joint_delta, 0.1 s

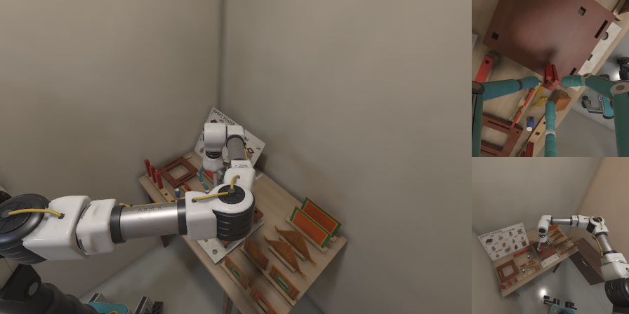R joints 97 83 -108 90 -89 80 51, 435 -512 232, -2 1 -100, -71 71 2, 37, tips 0 -25 199, 21 12 200, -21 12 200. Torso joints 507. Base. Camera -194 -585 1037, 72 -1 -69, 5 -100 7

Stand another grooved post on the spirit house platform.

R504474512528500511568506t500498500i502502500m497502500 B500500500
